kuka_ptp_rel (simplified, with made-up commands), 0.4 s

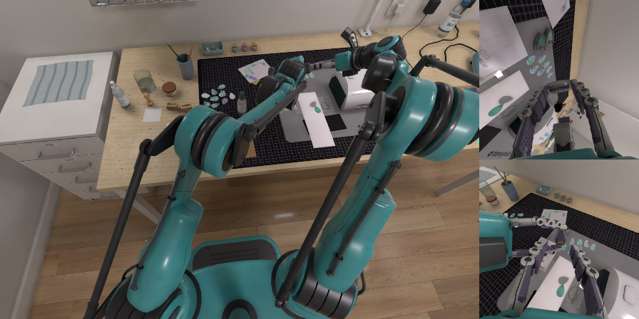R joints 30 36 119 47 71 122, 710 -370 930, 63 43 -65, 40 -89 -20, 48. L joints -36 52 118 -7 34 -53, 750 -334 889, 70 -44 -56, 67 15 72, 49. Torso joints 24. Camera 40 -11 1513, 48 -6 -88, -12 -99 0

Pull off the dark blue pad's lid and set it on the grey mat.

R: PTP_REL {A1 -0.06, A2 0.01, A3 0.06, A4 -0.01, A5 -0.05, A6 0.04}
L: PTP_REL {A1 -0.09, A2 -0.04, A3 -0.06, A4 -0.18, A5 -0.08, A6 -0.32}
L: GRIP(43.0)
